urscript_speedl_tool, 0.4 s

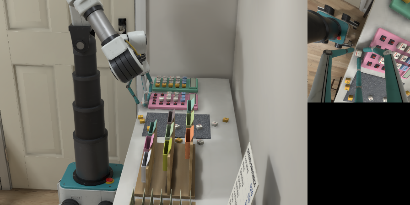R -50 837 1860, 7 100 4, 97 -6 -23, 34, tips 0 -24 200, 20 12 200, -20 12 200. Base. Camera 853, 0 41 91, 100 0 0

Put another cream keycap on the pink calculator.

speedl(in_tool([0.000, -0.001, 0.001, 0.00, 0.00, 0.00]), a=5)
rq_move(215)
set_thumb([0.000, 0.016, 0.000])
set_index([-0.010, -0.007, 0.000])
set_middle([0.012, -0.008, 0.000])
set_base([0.000, 0.000, 0.000])
